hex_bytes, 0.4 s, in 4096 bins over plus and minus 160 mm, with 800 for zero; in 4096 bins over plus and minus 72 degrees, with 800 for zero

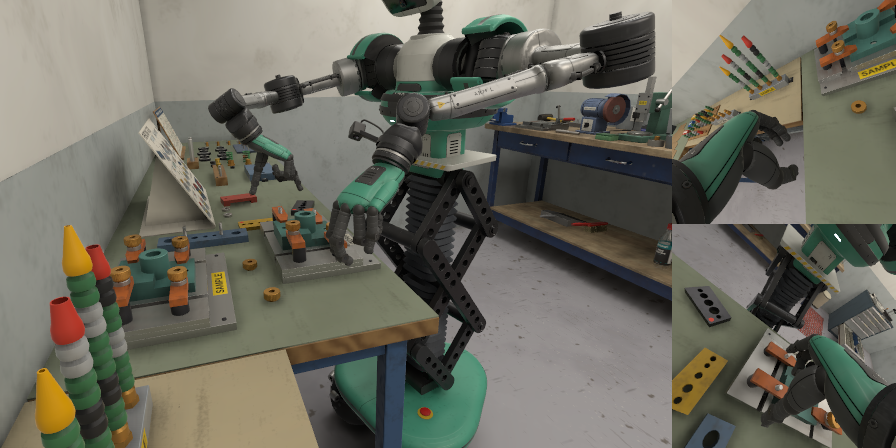R -147 251 976, -2 100 -2, 95 2 32, 71, tips 15 -11 123, 16 105 124, 5 44 79, -10 40 66, -21 40 59. L 29 252 589, -1 100 -1, 73 1 68, 38, tips 15 -20 124, 24 -73 125, 6 -73 125, -10 -40 66, -22 -39 59. Base. Camera 381, 0 33 94, 100 1 0

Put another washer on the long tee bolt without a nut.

87F7BD8048008018395EB7FF86280D7F375980F80B80B7DE8008008008008008008008008008008008009A4800800800800800800800800800800800800800800800800800800
